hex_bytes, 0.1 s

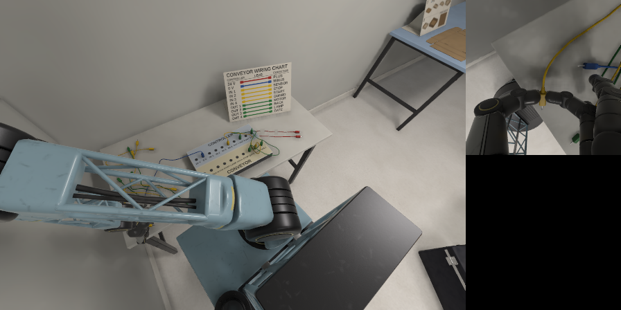R -392 943 210, -5 99 13, -3 -14 99, 6, tips 0 -17 157, 30 94 176, 0 13 159, -30 94 177. Base. Head -37 58. Camera 970, 0 85 53, 100 0 0

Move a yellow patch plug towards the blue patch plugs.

8027FB7FD8037EF803FFF800800800800800800800800800800800800800800800800800
